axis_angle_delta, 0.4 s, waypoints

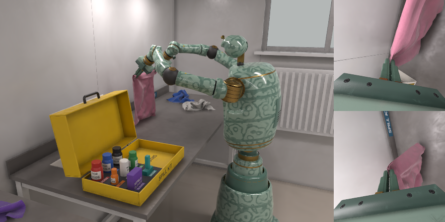R 707 -129 345, 68 1 -73, -73 1 -68, 4. L 708 131 343, 68 1 -73, -73 -1 -68, 3. Base. Camera -253 1681 667, 41 -86 -30, -90 -43 -1

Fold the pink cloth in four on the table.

right position: -4.4 0.0 -4.3; rotation: 0.00 1.00 0.00 5.6; gripper: 0.4
left position: -4.3 0.0 -4.3; rotation: 0.00 1.00 0.00 6.4; gripper: 0.1
base: 0.0 0.0 0.0
